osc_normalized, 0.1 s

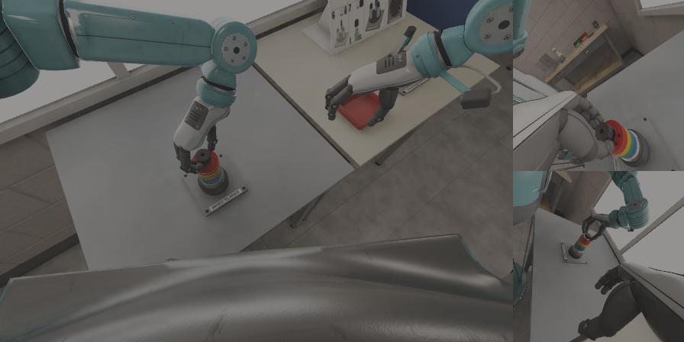R 405 -229 1005, 0 0 -100, 36 93 0, 63, tips 15 8 124, 22 85 125, 4 85 125. L 373 86 953, 0 0 -100, 74 -67 0, 34, tips 16 -22 124, 21 -71 125, 4 -70 125. Base. Camera 125 -6 1358, 44 -4 -90, -9 -100 0

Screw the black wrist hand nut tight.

[0.000, 0.000, 0.000, 0.000, 0.000, 0.000, -0.31, 0.000, 0.000, 0.000, 0.000, 0.000, 0.000, 0.000, 0.000, 0.000, -0.001, 0.000, -0.003, 0.002, -0.001, 0.313, 0.32, 0.000, 0.000, 0.000, 0.000, 0.000, 0.000, 0.000, 0.000, 0.000, 0.000, 0.000, 0.000]
